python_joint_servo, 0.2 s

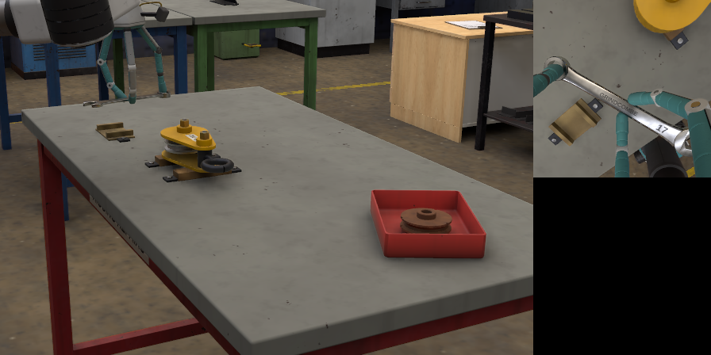R joints 103 41 -82 104 -84 99 36, 504 -104 114, 4 1 -100, -89 -46 -4, 63, tips 0 -84 201, 13 7 199, -13 7 199. Torso joints 261. Base. Camera 199 -1844 516, 31 90 -31, 95 -32 1
arm.servo_j([1.802, 0.718, -1.430, 1.808, -1.471, 1.729, 0.629])
arm.gripper.move(0.063)
arm.move_thumb(0.000, -0.084, 0.201)
arm.move_index(0.013, 0.007, 0.199)
arm.move_middle(-0.013, 0.007, 0.199)
torso.move(0.261)
base.move(0.000, 0.000, 0.000)

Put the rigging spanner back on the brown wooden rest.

arm.servo_j([1.775, 0.628, -1.422, 1.791, -1.478, 1.700, 0.352])
arm.gripper.move(0.048)
arm.move_thumb(0.000, -0.083, 0.201)
arm.move_index(0.002, 0.005, 0.195)
arm.move_middle(-0.002, 0.005, 0.195)
